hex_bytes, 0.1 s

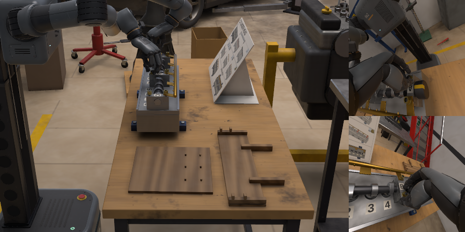R -86 679 1767, 5 100 -4, 79 -7 -60, 25, tips 18 24 124, 25 66 125, 6 65 125, -13 40 66. L -83 676 1974, -7 100 -3, 92 7 38, 9, tips 18 -33 122, 25 -64 124, 6 -53 120, -13 -42 60. Base. Camera 865, 0 45 89, 100 0 0

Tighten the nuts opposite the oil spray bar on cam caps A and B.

800800800804809743C848008008008008008008008008008008008008018067FD8057F86F4C9F8008008007F980F8038007D681280280C829800800800
